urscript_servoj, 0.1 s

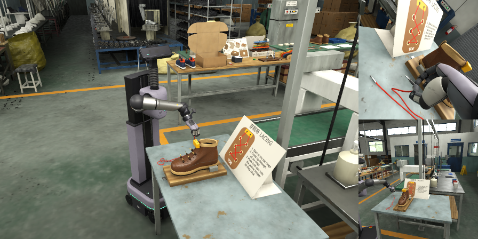R joints 127 41 58 120 -110 -66 99, 496 -68 121, 4 10 -99, 97 -25 2, 0, tips 15 32 91, 16 43 92, 6 37 58, -8 35 51. Torso joints 677. Base. Camera 1423 -1220 968, -61 66 -44, 74 68 -1
servoj([2.2104, 0.7196, 1.0145, 2.0982, -1.9143, -1.1603, 1.7311])
rq_move(255)
set_thumb([0.015, 0.032, 0.091])
set_index([0.016, 0.043, 0.092])
set_middle([0.006, 0.037, 0.058])
set_ring([-0.008, 0.035, 0.051])
set_torso([0.677])
set_base([0.000, 0.000, 0.0000])

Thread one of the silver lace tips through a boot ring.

servoj([2.2791, 0.8144, 0.9973, 2.1365, -1.8604, -1.3142, 1.8509])
set_thumb([0.015, 0.034, 0.089])
set_index([0.017, 0.041, 0.090])
set_ring([-0.008, 0.034, 0.051])
set_torso([0.676])
set_base([0.000, 0.000, -0.0001])
